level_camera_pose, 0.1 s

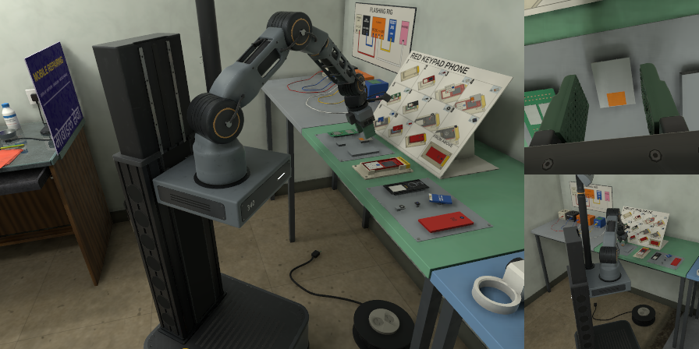R 350 500 1217, 36 93 8, 22 0 -98, 48. Base. Camera 540, -3 48 88, 100 6 0
R588625554536593508522500402048 B500500500

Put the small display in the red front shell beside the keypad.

hold
